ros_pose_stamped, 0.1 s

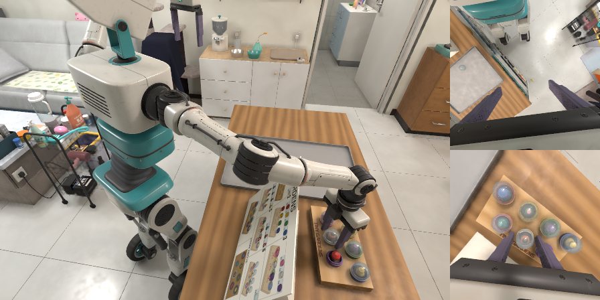R 224 -736 52, 0 0 -100, -52 -86 0, 59. L 432 89 468, 0 0 -100, 0 100 0, 128. Base. Camera -345 -760 781, 60 50 -63, 64 -77 0
right_pose: {position: {x: 0.2241, y: -0.7364, z: 0.0519}, orientation: {x: -0.963, y: 0.268, z: 0.000, w: 0.000}}
right_gripper: {position: 0.0592}
left_pose: {position: {x: 0.4315, y: 0.0886, z: 0.4681}, orientation: {x: 0.000, y: -1.000, z: 0.000, w: 0.000}}
left_gripper: {position: 0.1280}
base: {forward: 0.0000, left: 0.0000, turn_left: 0.000}

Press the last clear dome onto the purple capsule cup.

right_pose: {position: {x: 0.2251, y: -0.7363, z: 0.0699}, orientation: {x: -0.963, y: 0.268, z: 0.000, w: 0.000}}
left_pose: {position: {x: 0.4315, y: 0.0887, z: 0.4678}, orientation: {x: 0.000, y: -1.000, z: 0.000, w: 0.000}}
base: {forward: 0.0001, left: 0.0000, turn_left: 0.000}
